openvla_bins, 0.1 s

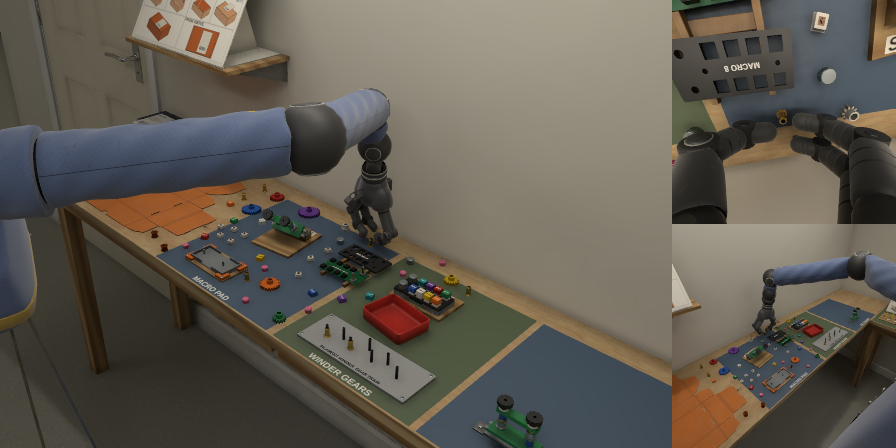R 93 30 1745, 2 78 63, -57 -50 65, 16, tips 0 -20 158, 15 19 160, -15 19 160. Base. Camera 1699, 1 -87 -49

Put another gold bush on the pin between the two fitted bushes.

128 131 130 128 128 128 14 128 130 129 128 126 129 128 126 129 128 128 128
